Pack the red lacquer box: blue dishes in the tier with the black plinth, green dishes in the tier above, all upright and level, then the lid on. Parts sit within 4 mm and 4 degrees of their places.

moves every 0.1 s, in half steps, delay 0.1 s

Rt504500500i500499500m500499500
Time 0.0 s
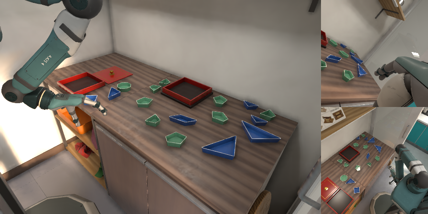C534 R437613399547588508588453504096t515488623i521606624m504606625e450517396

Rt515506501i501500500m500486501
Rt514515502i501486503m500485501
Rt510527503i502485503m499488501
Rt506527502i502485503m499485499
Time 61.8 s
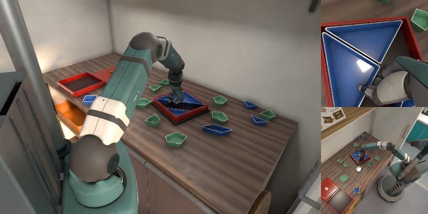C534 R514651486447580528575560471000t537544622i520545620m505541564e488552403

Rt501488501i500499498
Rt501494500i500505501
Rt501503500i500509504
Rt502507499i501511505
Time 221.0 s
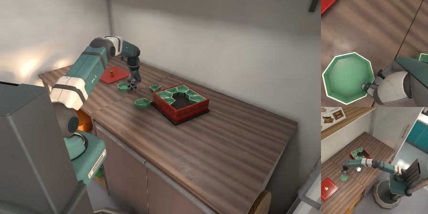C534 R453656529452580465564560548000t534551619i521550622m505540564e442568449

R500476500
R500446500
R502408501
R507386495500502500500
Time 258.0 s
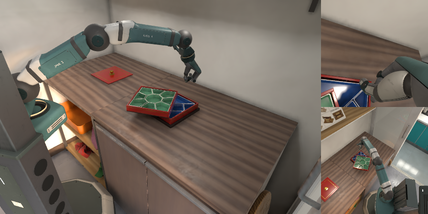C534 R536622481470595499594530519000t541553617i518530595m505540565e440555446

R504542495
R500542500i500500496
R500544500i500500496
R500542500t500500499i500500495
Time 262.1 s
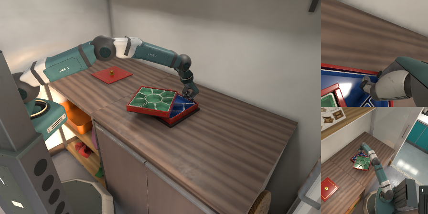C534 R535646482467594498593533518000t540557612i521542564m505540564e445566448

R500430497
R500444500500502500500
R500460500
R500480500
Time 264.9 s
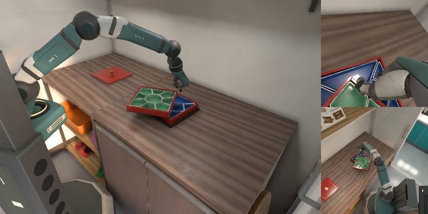C534 R518631483463589527588543478000t547549615i520533588m505540564e432543444

R438496503508554512500i500500504
R438498503508554512500i500500504
R438498503508552512500i500500504
R438496503505552512500i500501504
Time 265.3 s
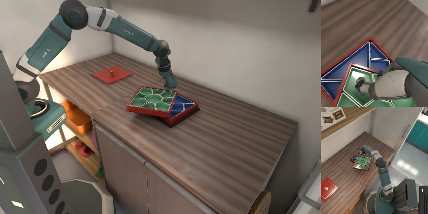C534 R506631484471584546569552450000t547549615i520532593m505540564e424534443

R439496504505552512500i500501504
R439498504505552512500i500501504
R439496504504550511500i500501504
R439496504504550511500i500501504
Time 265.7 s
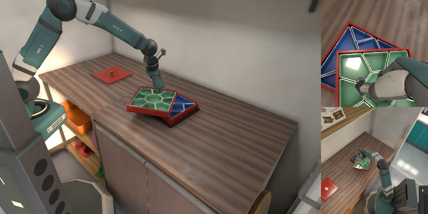C534 R493630485485579559542559431000t547549615i520533599m505540564e415527442

R441496506502550510500i500501504
R440496507501548511500i500501504
R441496506500548510500t500499501i500501504
R442498507500548510500i500502504
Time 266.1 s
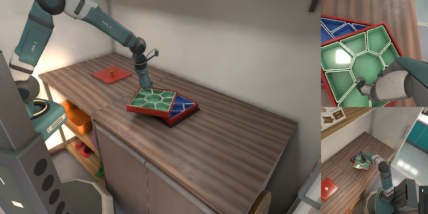C534 R481629486502578563511563423000t548549615i520535604m505540564e407523442

R442498507498548509500i500502504
R442498507498546509500t500499501i500502504
R447502505496542507500i500502503
R452510505496538507500t501499501i500502503
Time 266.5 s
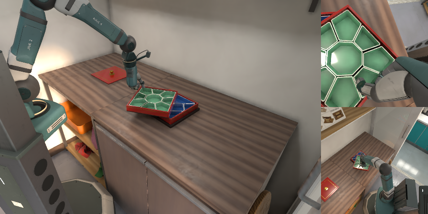C534 R470628488519578559480562424000t548548616i520537610m505540564e400519441

R471522504497524503500t501499501i500502503
R490530502499508502500t500499501i500502503
R500522500t500499501i500502504
Ri500503503
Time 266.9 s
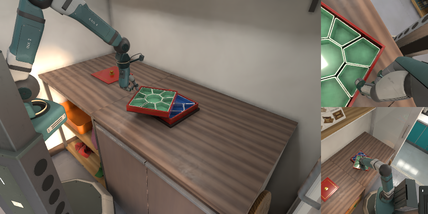C534 R463632488527580554465560428000t548547617i520540613m505540564e399519443

Rt500499500i500503503
Rt500499500i500504503
R500502500i500503503
R500510497i500503503
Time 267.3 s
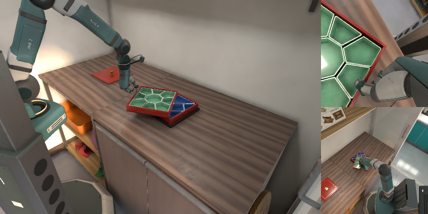C534 R464633488526580554465560428000t548546617i520544618m505540564e399519443

R498516496
R500522497
R501522498
R501524498t500499501
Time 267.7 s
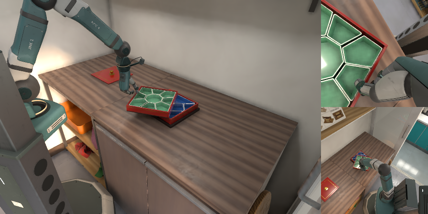C534 R463636488526580554465560428000t548545618i520547621m505540564e400520444

R498522499t501498501
R500514500t501498501
hold
hold
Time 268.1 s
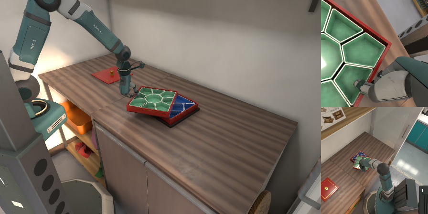C534 R464641487526580554465560428000t549544619i520547621m505540564e403521445

hold
Rt485510499
hold
Rt486509498
Rt483512495i501500500
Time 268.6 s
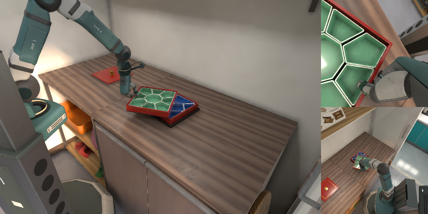C534 R464641487526580554465560428000t542547619i520547621m505540564e403521445

Rt484515493i501500500
Rt484518492
R496502499t485519492i501500500
Rt485518494i501499500
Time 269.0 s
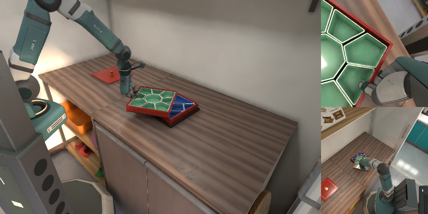C534 R464640488526580554465560428000t540548618i520548621m505540564e403521445

Ri501498500
Ri501497499
Rt484517493i500496498
Ri499495498
R498504499i499494497
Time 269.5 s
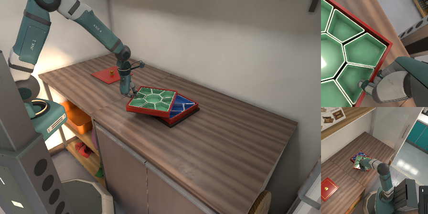C534 R464640488526580554466560428000t541549619i521548622m505540564e403521445

R502504504500506500500i499493497
R507504511500508500500i499492496
R510504516500510500500i500491495
R512504517500510500500
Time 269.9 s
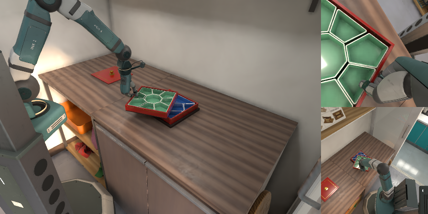C534 R464640488528580554464560429000t540550619i520548622m505540564e403522446

R514504517500510500500i500490494
R519502515500510500500i498489494
R519502515500510500500i498489494
R517504514500510500500
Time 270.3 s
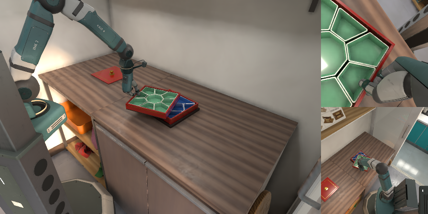C534 R467640492531580551458560432000t542551618i522547621m505540564e405523448

R517502514500508500500i498490495
R518502510500506500500i498495498
R517504504i499501502
R517506498t486513494i500509505
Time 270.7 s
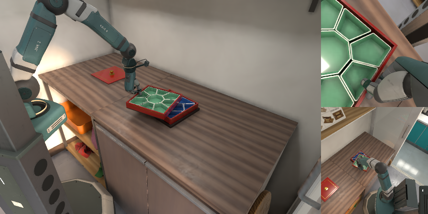C534 R471640494534580550456561434000t538555617i519540618m506540564e406525449

R519506492t487513494i500513506
R520508491499504502500t487512494i501512505
R520512488t487510496
R520514488i501511504
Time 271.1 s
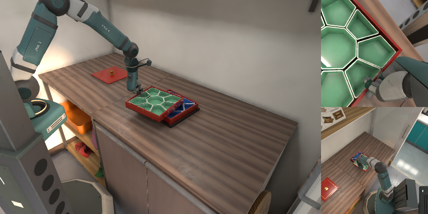C534 R473639493534580550456561434000t536560614i519542620m506540564e408525449

R523514488i502510504
R523514488
R523514488
R522514489
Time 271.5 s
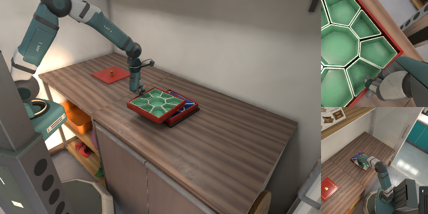C534 R477639491534580549455560434000t537561614i520543620m506540564e410526449

R522514489i502509503
R523516491
R523516491
R522516489i503511504
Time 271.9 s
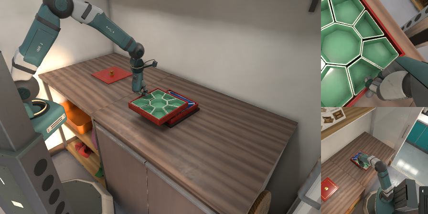C534 R480639490534580549455560434000t537562613i520543619m506540564e412527448

R516516493i503512505
Ri503513506
Ri504513506
hold
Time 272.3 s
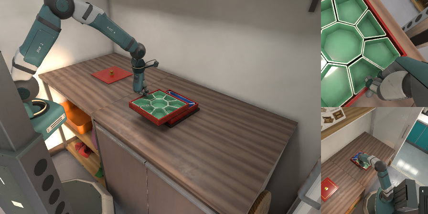C534 R481639489534580549455560434000t536563613i520543619m506540564e413528448

R511514493
R509510495t487506498
R508506496500500500500
R504504498i503513505
R501502498i502513505
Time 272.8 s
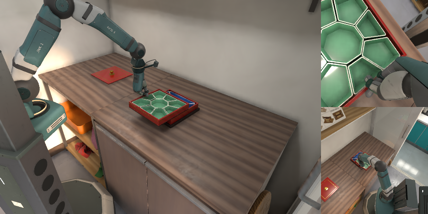C534 R481639490534580550455560434000t537564612i521544620m506540564e412528448

R501502498i501513505
Ri501513505
Ri501513505
hold
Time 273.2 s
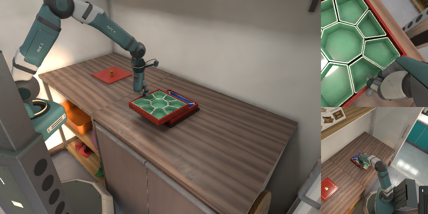C534 R482638490534580550455560434000t535566611i520547621m505540564e412527448

Rt493503500i502512504
Rt505475512i503511504
Rt503473513
Rt503472511i504510503
R501506496500500500500t508470505i503509503
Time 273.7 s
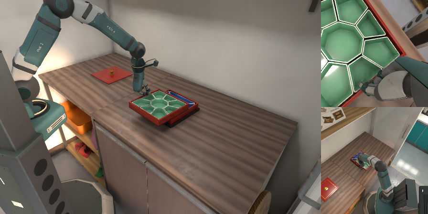C534 R481638490534580550455560434000t539545622i521548622m505540564e412527448

Rt512478501i501509503
Rt514496497i500509503
Rt516510493i499508503
Rt511512494i499508503
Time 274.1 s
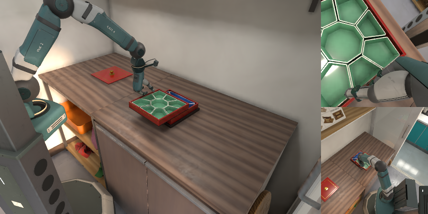C534 R481638490534580550455560434003t553526623i521547621m505540564e412527448

Rt506508496i498508503
Ri499508503
Ri500508504
Ri502508504
R498504499
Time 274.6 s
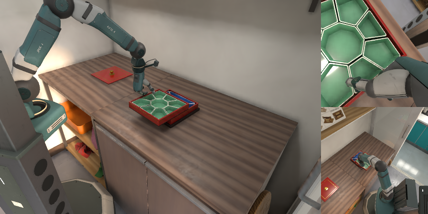C534 R482638490534580550455560434000t562537618i519548621m505540564e412527448

R498492499i503507502
R500476500i503506501
R498464499500498500500
R497460495500492500500t498501501i500497498
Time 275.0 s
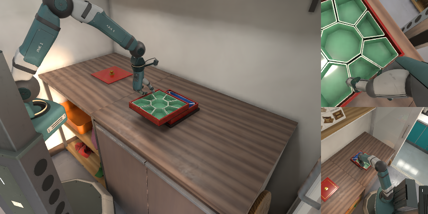C534 R481636490534580550455560434000t562537618i522553623m505540564e411526447

R496472476500478500500t493504502i498495498
R496486455500464500500t491505501i498495498
R495496444500458500500t491504500
R496498442500456500500t494503500
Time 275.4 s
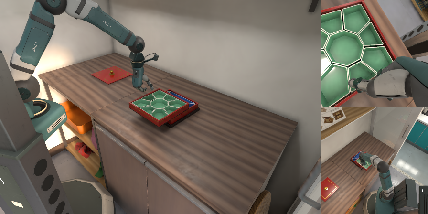C534 R480630485526580554466560428000t556540619i521549621m505540564e407523443

R497498441500456500500
R497498441500456500500
R496500442500456500500
R497500443500456500500t499500500
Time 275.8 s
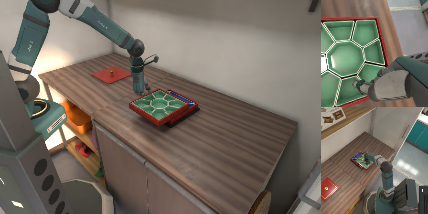C534 R479630474510580559487560421000t550543619i521548621m505540564e406521437

R499500442500456500500
R499498442500456500500
R499498442500456500500
R499500442500456500500
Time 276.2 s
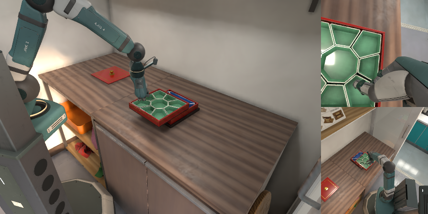C534 R478630462491580560512560421000t549543619i521548621m505540564e405520432

R497500443500456500500
R498502449500458500500
R499512463500470500500
R501524480500486500500
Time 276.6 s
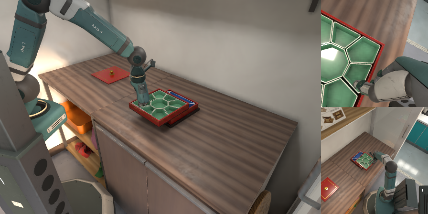C534 R476629449471580553539560430000t549543619i521548621m505540564e405519428

R499520494
R500508500500498500500
R500500500
hold
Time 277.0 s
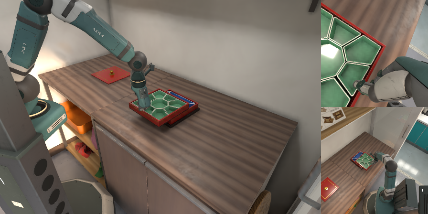C534 R476633446467580550544560433000t549543619i521548621m505540564e407520428

Rt500496501
Rt505497500
hold
Rt504499499
hold
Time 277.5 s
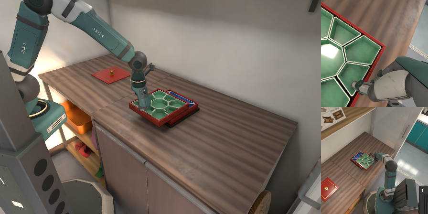C534 R476633446467580550544560433000t552540620i521548621m505540564e407520428

hold
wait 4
R500510497
R498520493
R498524496500502500500
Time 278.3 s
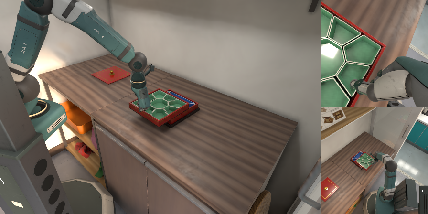C534 R476633446467580550544560433000t554539619i521548621m505540564e408521428

R500520497
R498518499
R500518500
R500518500
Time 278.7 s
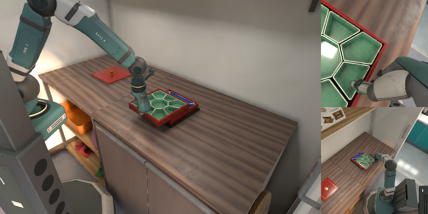C534 R476638445468580551543560433000t554539619i521548621m505540564e410522428

R500516500
hold
hold
hold
